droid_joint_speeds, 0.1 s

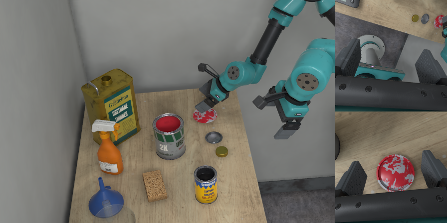R joints -1 35 119 -139 30 -47, 695 -190 81, 72 -8 -69, -11 -99 0, 94. L joints -18 -3 107 -17 60 -141, 479 271 391, 36 -18 -92, 25 -93 28, 94. Camera 612 1257 1259, 11 -75 -65, -99 -9 -8

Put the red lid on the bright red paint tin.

[0.03, 0.06, 0.01, -0.13, 0.05, 0.12, 0.00, 0.00, 0.00, 0.00, 0.00, 0.00, 0.00, 0.00]
